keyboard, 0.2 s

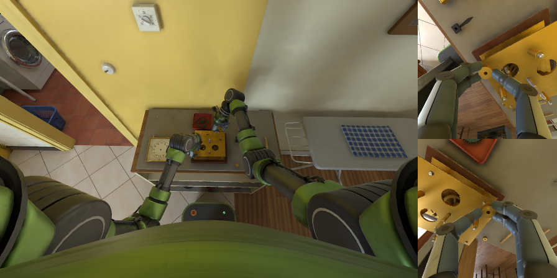R 67 813 479, 0 100 0, 80 0 60, 15, tips 0 -17 145, 12 15 147, -12 15 146. L -73 820 341, 0 100 0, 58 0 82, 15, tips 0 16 145, 12 -17 146, -12 -17 146. Base. Head 0 63. Camera 953, 0 89 45, 100 0 0

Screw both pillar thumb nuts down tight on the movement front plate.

R> a3 f5 s1 q6 x15 L> x15
